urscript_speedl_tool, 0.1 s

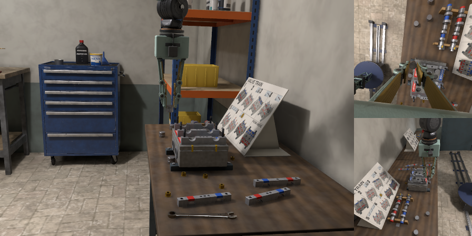R -19 222 1207, 0 100 1, 99 0 13, 26. Base. Camera 427, 1 23 97, 100 -3 0

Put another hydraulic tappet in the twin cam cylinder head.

speedl(in_tool([-0.201, 0.085, -0.039, 0.00, 0.00, 0.00]), a=5)
rq_move(229)
set_base([0.000, 0.000, 0.00])
